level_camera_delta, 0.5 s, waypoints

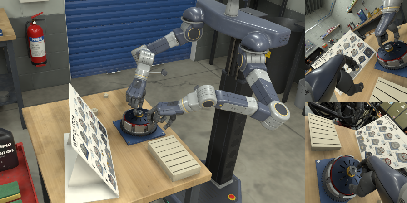R -20 848 1301, 0 100 0, -35 0 -94, 30, tips 15 18 124, 14 83 126, 7 44 74, -10 40 66, -21 39 60. L 67 779 1095, -30 95 6, 94 30 -18, 45, tips 15 -17 124, 24 -77 126, 6 -77 125, -10 -40 66, -22 -39 59. Base. Camera 950, 3 53 85, 100 -5 0

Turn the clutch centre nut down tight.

R517500520500500500495t499500500i501489499m500500500r500500499l500500500 L500499501500500500501t500500500i500500500m500500500r500500500l500500500 B500500499
